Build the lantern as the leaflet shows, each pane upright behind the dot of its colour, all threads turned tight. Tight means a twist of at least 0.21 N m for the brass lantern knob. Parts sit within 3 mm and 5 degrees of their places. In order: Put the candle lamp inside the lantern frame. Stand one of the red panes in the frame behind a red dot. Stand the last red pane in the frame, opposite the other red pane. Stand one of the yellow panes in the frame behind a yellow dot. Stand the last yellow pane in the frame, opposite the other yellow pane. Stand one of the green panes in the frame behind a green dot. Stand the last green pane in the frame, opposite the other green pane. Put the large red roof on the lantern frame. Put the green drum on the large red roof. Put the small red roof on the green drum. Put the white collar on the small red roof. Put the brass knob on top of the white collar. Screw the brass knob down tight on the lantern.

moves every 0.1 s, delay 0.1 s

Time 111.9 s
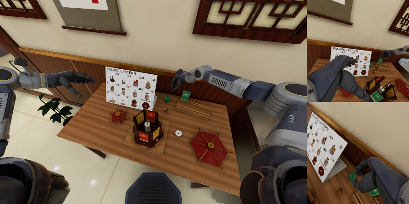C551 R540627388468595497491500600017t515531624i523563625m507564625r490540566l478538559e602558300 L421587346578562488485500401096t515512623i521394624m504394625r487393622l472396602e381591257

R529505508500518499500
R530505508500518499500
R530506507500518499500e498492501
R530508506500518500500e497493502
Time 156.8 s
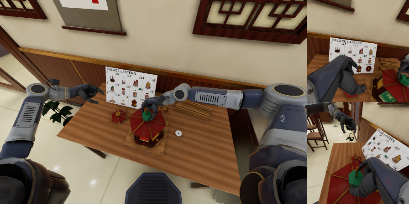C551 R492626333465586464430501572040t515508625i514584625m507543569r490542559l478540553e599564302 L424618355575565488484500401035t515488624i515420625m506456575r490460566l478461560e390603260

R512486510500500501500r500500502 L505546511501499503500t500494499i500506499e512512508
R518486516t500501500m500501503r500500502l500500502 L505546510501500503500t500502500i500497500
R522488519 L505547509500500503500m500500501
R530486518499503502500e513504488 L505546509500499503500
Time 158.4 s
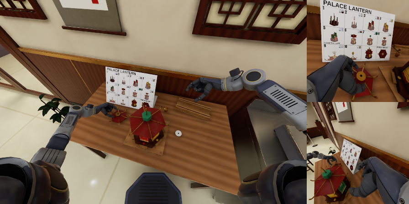C551 R556599346432570479469498595041t515508625i515585625m507543574r490540566l479539559e626569257 L428667364570571490485500401033t515486624i515420625m506456575r490460566l479461559e402612271

R550493495498510506500e503506476
R546500495498510505500e501507481
R539506495498508504500e500508485
R526512497499505503500e499509492 L500499499
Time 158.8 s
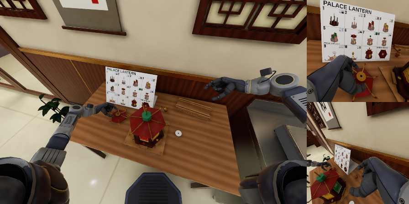C551 R577597345423563488484499599041t515508625i515585625m507543574r490540566l479539559e627573247 L428667364570571490485500401033t515486624i515420625m506456575r490460566l479461559e402612271

R512515498499502502500
R503510499
R500503499
R499499499500500499500
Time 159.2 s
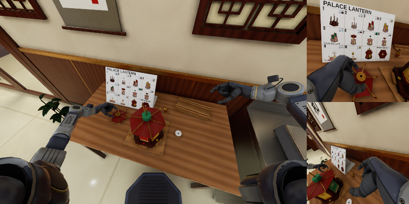C551 R582602345421561490487500599041t515508625i515585625m507543574r490540566l479539559e626575246 L428667364570571490485500401033t515486624i515420625m506456575r490460566l479461559e402612271

hold
hold
R500500499
L499500499
R499500499
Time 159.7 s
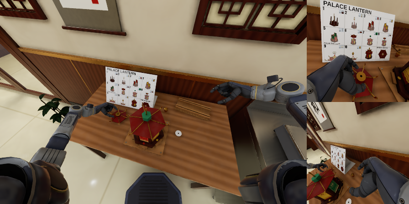C551 R582602345422561490487500599041t515508625i515585625m507543574r490540566l479539559e626575246 L428667364570571490485500401033t515486624i515420625m506456575r490460566l479461559e402612271

L499499499
hold
hold
hold
L507506502
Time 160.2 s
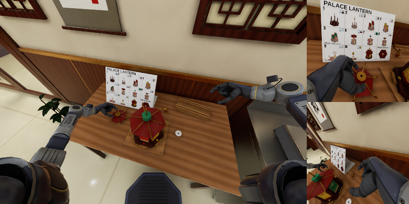C551 R582602345422561490487500599041t515508625i515585625m507543574r490540566l479539559e626575246 L428667364570571490485500401033t515486624i515420625m506456575r490460566l479461559e402612271

L513513504
L511517503500499500500
L505516500
L501510499
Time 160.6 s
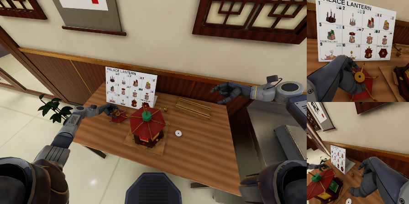C551 R582602345422561490487500599041t515508625i515585625m507543574r490540566l479539559e626575246 L432673366570571490486500401033t515486624i515420625m506456575r490460566l479461559e406614274

L500503499
hold
hold
Lt500494500i500505500
hold
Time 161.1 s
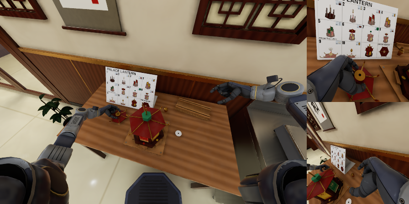C551 R582602345422561490487500599041t515508625i515585625m507543574r490540566l479539559e626575246 L432675366570571490486500401033t515486624i515420625m506456575r490460566l479461559e406614274

Li500505500
Lt500496500i500505500
Lt500496500i500505500
Lt500496500i500505500
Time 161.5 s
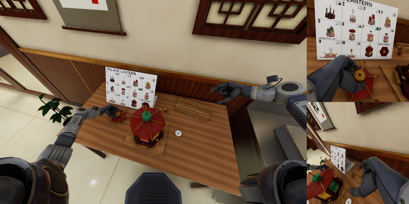C551 R582602345422561490487500599041t515508625i515585625m507543574r490540566l479539559e626575246 L432675366570571490486500401023t515480624i515427625m506456575r490460566l479461559e406614274

Lt500496500i500505500
Lt500498499i500503499
Lt500491498i501509498m500500498r500500499l500500499
Lt501485496i502514496m500500497r500500497l500500497
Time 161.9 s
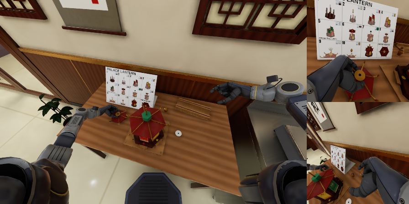C551 R582602345422561490487500599041t515508625i515585625m507543574r490540566l479539559e626575246 L432675366570571490486500401020t515478624i515430625m506456574r490460565l479461559e406614274

L500493499t501483496i502516496m500500497
L500483499t502483496i502516496m500500497r500500497l501500497
L500471499m500500497r500500497
L501460498m500500497r500500497l501499498e485494489
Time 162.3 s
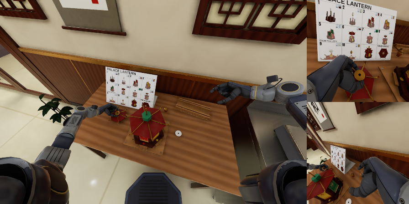C551 R582602345422561490487500599041t515508625i515585625m507543574r490540566l479539559e626575246 L432668366570571490486500401018t515476624i516430625m506456570r490460562l479461556e404614271

L503453497m500500497r500500497l500500498e483492488
L505449496e484491490
L508447494m500500497r500499497l500500498e486490492
L511446493e486489493
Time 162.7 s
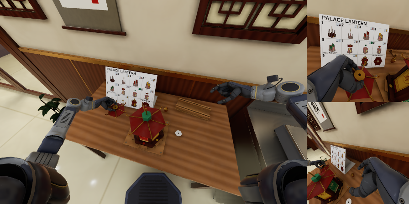C551 R582602345422561490487500599041t515508625i515585625m507543574r490540566l479539559e626575246 L434647364570571491487500401018t515476624i516430625m506456567r491460559l479461553e397610266

L514448491m500500497e487488495
L517449490m500499498r499499499l500499499e488488497
L520451488e489488498
L523453486e490488499
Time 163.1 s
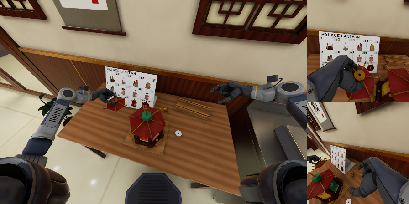C551 R582602345422561490487500599041t515508625i515585625m507543574r490540566l479539559e626575246 L441624360570571491487500401018t515476624i516430625m506455564r490459557l479459552e391605264

L526455484m500499499r500498499l500499499e491487501
L529458483e492487503
L532462481e493488504
L535465479e494488506
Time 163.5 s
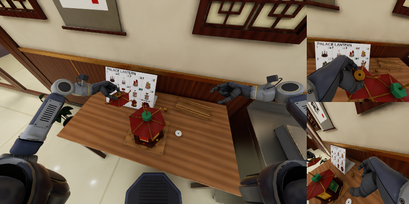C551 R582602345422561490487500599041t515508625i515585625m507543574r490540566l479539559e626575246 L454606353569571491487500401019t515476624i516430625m506455563r490457556l478458551e388599264

L538469478e496489509
L541474476e497489511
L543480475e499491513
L545487474e502493516
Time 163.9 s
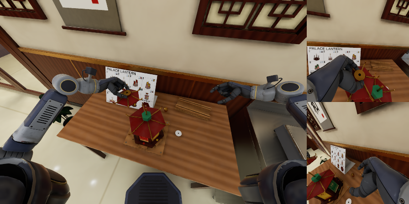C551 R582602345422561490487500599041t515508625i515585625m507543574r490540566l479539559e626575246 L472595343569571491487500401019t515476624i516430625m506455563r490457556l478458551e386594268

L543496475t503484497e506498516
L539506477e509505513
L529514482e509510507
L515516489e507511500
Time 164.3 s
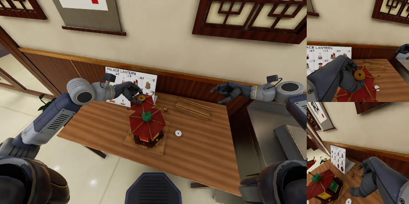C551 R582602345422561490487500599041t515508625i515585625m507543574r490540566l479539559e626575246 L488597334570571491487500401019t516476624i516430625m506455563r490457556l478458551e389596274

L505513495e504509497
L501507498e502505498
L500503499
R499499499
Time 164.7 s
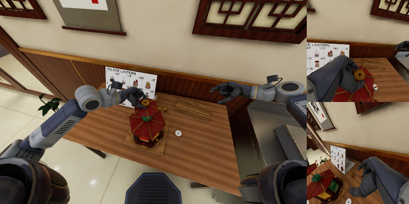C551 R582602345422561490487500599041t515508625i515585625m507543574r490540566l479539559e626575246 L490601333570571490487500401018t516476624i516430625m506455563r490457556l478458551e390598273

hold
hold
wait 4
L499501498500498500500
L498503497500495500500
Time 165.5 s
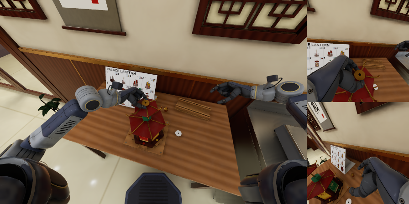C551 R582602345422561490487500599041t515508625i515585625m507543574r490540566l479539559e626575246 L490601333570571491488500401018t516476624i516430625m506455563r490457556l478458551e390599272

L498504497
L499504498
L499505499
L499505499
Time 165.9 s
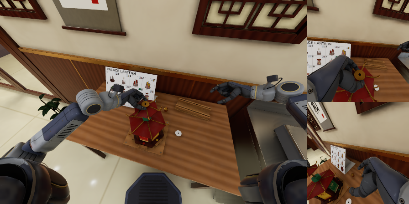C551 R582602345422561490487500599041t515508625i515585625m507543574r490540566l479539559e626575247 L490603333570571493491500400018t516476624i516430625m506455563r490457556l478458551e391601270

L499505499
L499504499
L499504499
L499505499
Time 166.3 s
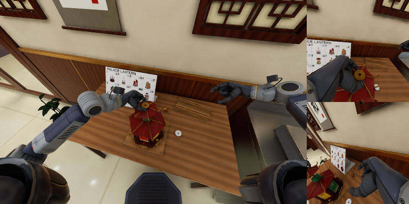C551 R582602345422561490487500599041t515508625i515585625m507543574r490540566l479539559e626575247 L490605333570571493491500400018t516476624i516430625m506455563r490457556l478458551e391602269

hold
hold
hold
hold
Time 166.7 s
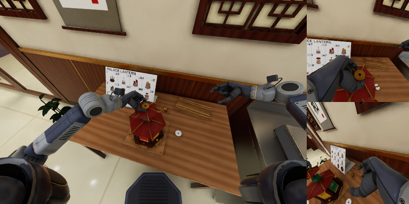C551 R582602345422561490487500599041t515508625i515585625m507543574r490540566l479539559e626575247 L490606333570571493491500400018t516476624i516430625m506455563r490457556l478458551e391603268

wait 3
L499511499e500503495
L499523499e502509488
L499525498e505510487
L499521499500499501500
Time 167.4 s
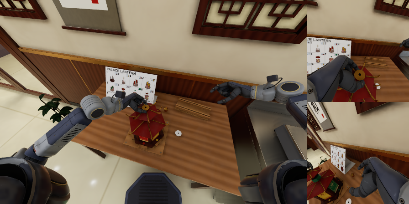C551 R582602345422561490487500599041t515508625i515585625m507543574r490540566l479539559e626575247 L490613333570571493491500400019t516476624i516430625m506455563r490457556l478458551e392605264

L499512499
L499504499
hold
hold
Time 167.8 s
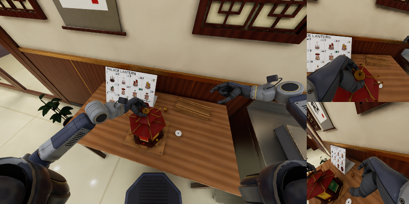C551 R582602345422561490487500599041t515508625i515585625m507543574r490540566l479539559e626575247 L490618333569572494492500400019t516476624i516430625m506455563r490457556l478458551e393607263

R494508496t500503500i500496500 Lt501488497i501513497
R488518493500500499500t500504500i500495500 Lt500496499i500504499
R483527491501499497500t500499500i500499500e498510494 Lt500501500i500499500
R480533489501498495500t500505500i500495500e497511494 Lt500502500i500498500
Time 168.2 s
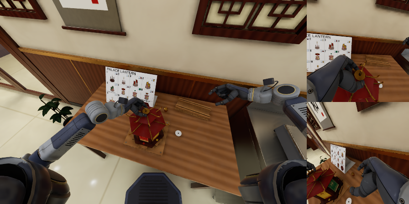C551 R579607343422562490487500599036t515511625i515582625m507543574r490540566l479539559e625578245 L490618333569572494492500400020t516477624i515430625m506455563r490457556l478458551e393607263

R477537488501498495500t500502500i500499500e496514495 Lt500503500i500497500
R476539488501498495500t500505500i500494500e496514494 Lt500504500i500496500
R477541488502498494500t500499500i500501500e495515497 Lt500508500i500493500m500501505r500502504l500501504
R478541488502498494500t500499500i500502500e494516498 L499498499i500494500m500502507r500501504l500501503
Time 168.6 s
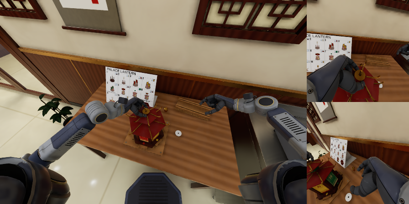C551 R569625338428568488483500599031t515514625i515578626m507543574r490540566l479539559e624584242 L490617333569572494492500400026t516481624i515425625m506455563r490457556l478458551e393607263

R478541488501498494500e494515500 L492493499i500496500m500502507r500502507l501502506
R478541488501498494500e494514502 L484487500t499501500i500498500m500500506l500501503
R478542489501497494500e494514503 L476486501m500500504r500501505l500500503
R480542489501498494500e493515504 L469487502m500500503r500500502l500500502
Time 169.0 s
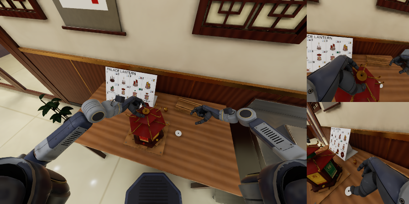C551 R560643334434574487480499598034t515513625i515581626m507543574r490540566l479539559e621591242 L485614333569572494492500400033t515487624i515420625m506456572r490460563l478461557e389603261

R482543490501498494500e492516504 L462486504500501499500r500500502
R483543491501498494500e491516506 L457483505500501498500
R485541492501498495500e491516506 L454482507500502497500l501500501
R489536494501498496500e491515505 L453482508500502496500
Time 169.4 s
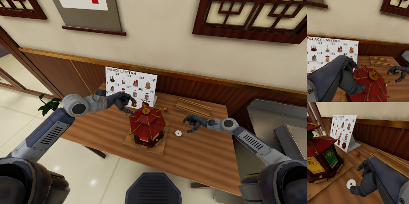C551 R553663330441580486477500597034t515513625i515581626m507543574r490540566l479539559e617599244 L468607335571570493491500400033t515486624i515420625m506457574r490460566l478461559e384597252

R494527496501499497500 L453481509500502496500
R497518497 L453481509500502497500
R499510499 L453483509500502497500
R501504499500500499500 L452485510500501497500
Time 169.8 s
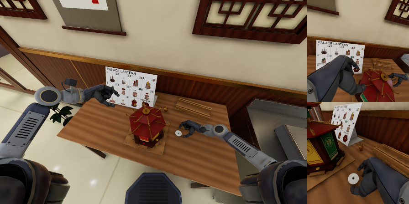C551 R550674329444582486475500597034t515513625i515581626m507543574r490540566l479539559e614603245 L448599340574567491488500401033t515486624i515420625m506457574r490460566l479461559e382595249

R500500499 L452489510499501497500e496491506
L452493510499502497500e495489508
L457501510500502497500e498494509
L464509508500501498500e501499508
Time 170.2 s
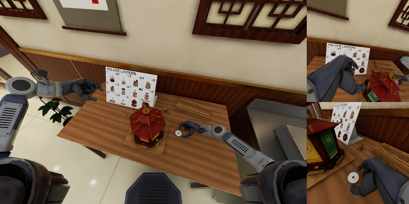C551 R550674329445582486475500597034t515513625i515581626m507543574r490540566l479539559e614603245 L427595344577563489485500401033t515486624i515420625m506457574r490460566l479461559e381592252

L478516504e502503505
L491517501500500499500e503506502
L498510500
L500503499
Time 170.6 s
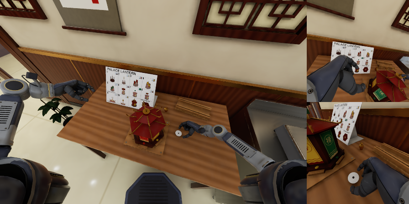C551 R550674329445582486475500597034t515513625i515581626m507543574r490540566l479539559e614603245 L418601346578561488485500401033t515486624i515420625m506457574r490460566l479461559e382594253

L501500499500500501500
hold
hold
hold
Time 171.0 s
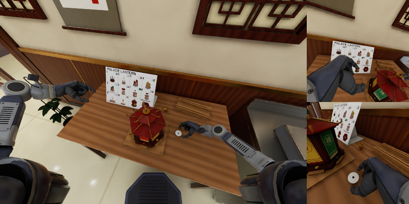C551 R550674329445582486475500597034t515513625i515581626m507543574r490540566l479539559e614603245 L419602347578561488485500401033t515486624i515420625m506457574r490460566l479461559e382594253

hold
L501499499
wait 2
R494506501
R489512503
R490514502
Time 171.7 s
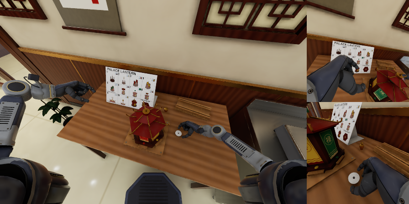C551 R548677329444582486475500597034t515513625i515581626m507543574r490540566l479539559e613605247 L419602347578561488485500401033t515486624i515420625m506457574r490460566l479461559e382594253

R495513501
R498509500
hold
hold
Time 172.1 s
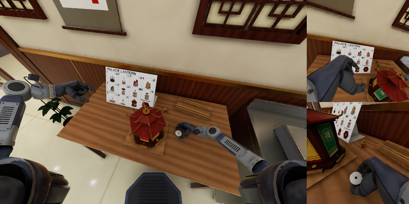C551 R546681330444582486475500597034t515513625i515581626m507543574r490540566l479539559e610608247 L419602347578561488485500401033t515486624i515420625m506457574r490460566l479461559e382594253

R501499499
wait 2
Rt500504500i500496500
Rt500505500i500495500
Rt500505500i500495500
Rt500504500i500495500
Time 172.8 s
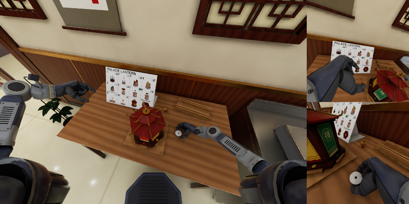C551 R546681330445582486475500597029t515516625i515577626m507543574r490540566l479539559e610608247 L419602347578561488485500401033t515486624i515420625m506457574r490460566l479461559e382594253

Rt500504500i500495500
Rt500504500i500494500
Rt500501500i500498500
Rt501505499i501495499m500500499r500500499l500500499
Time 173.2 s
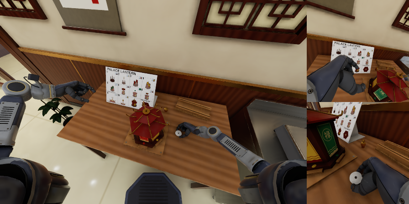C551 R546681330445582486475500597024t515519625i515573626m507543574r490540566l479539559e610608247 L419602347578561488485500401033t515486624i515420625m506457574r490460566l479461559e382594253

R500498499t501506499i501495499m500500497r500500497l500500497
R500489499t500508499i500493499
R500478499m500500497r500500497l500500497e512485502
R500467499i500494499m500500497r500500497e517476505
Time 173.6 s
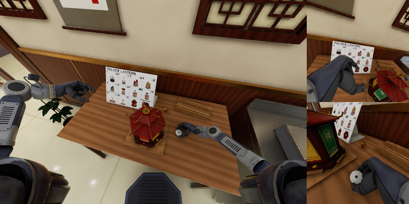C551 R546678330444582486475500597020t515522624i515570625m507544571r491540563l479539557e613605247 L419602347578561488485500401033t515486624i515420625m506457574r490460566l479461559e382594253

R499459499m500500497l500501498e520470506
R496453499m500500497r499501498e520465508
R494449500l500501499e518463510
R491448500e515462512
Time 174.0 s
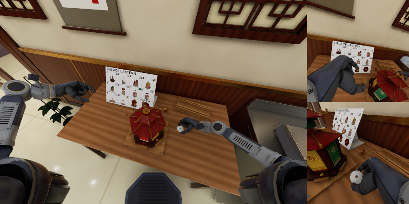C551 R545659330445582486475500597020t515522624i515570625m507544567r490540560l478540554e622589251 L419602347578561488485500401033t515486624i515420625m506457574r490460566l479461559e382594253

R489449500500500501500r500501499e513460513
R486449500
R482451500
R478453500
